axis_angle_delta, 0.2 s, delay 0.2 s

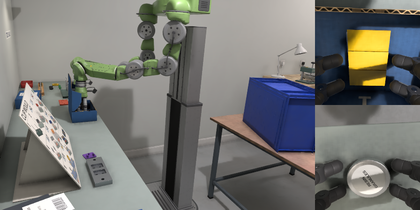R 492 -358 6, -1 0 -100, 0 100 0, 57, tips 19 -37 137, 18 37 137, -18 36 138, -18 -36 137. L 523 -66 26, 5 1 -100, 0 100 1, 59, tips 18 38 140, 18 -38 137, -18 -38 137, -18 38 137. Base. Camera 683 1350 505, -40 -87 -29, -92 40 5

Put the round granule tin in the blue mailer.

right position: -0.1 0.0 -0.4; rotation: -0.42 -0.89 -0.17 0.3; gripper: 5.8; thumb: 0.0 0.0 0.0; index: 0.0 0.0 0.0; middle: 0.0 0.0 0.0; ring: 0.0 0.0 0.0
left position: -0.1 0.0 0.2; rotation: 0.18 0.98 0.13 0.1; gripper: 6.0; thumb: 0.0 0.0 -0.1; index: 0.0 0.0 0.2; middle: 0.0 0.0 0.1; ring: 0.0 0.1 0.2
base: 0.0 0.0 0.0
